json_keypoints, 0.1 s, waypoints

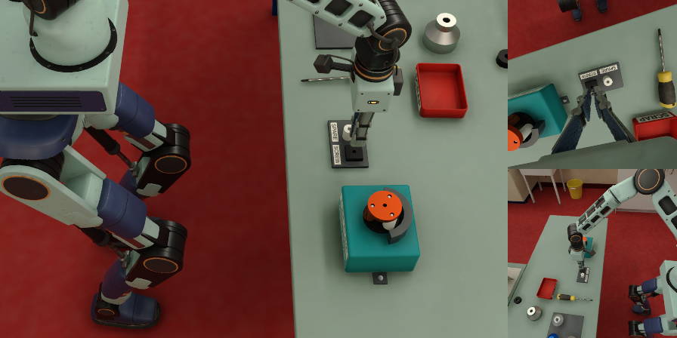R 535 -102 835, -1 -1 -100, 0 100 -1, 9. Base. Camera 337 -857 1891, 1 54 -84, 100 0 1
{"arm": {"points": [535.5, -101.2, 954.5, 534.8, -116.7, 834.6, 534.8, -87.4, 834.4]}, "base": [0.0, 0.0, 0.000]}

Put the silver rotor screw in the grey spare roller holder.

{"arm": {"points": [535.9, -101.4, 944.5, 534.9, -112.0, 824.6, 534.7, -92.0, 824.4]}, "base": [-0.4, 0.2, 0.000]}
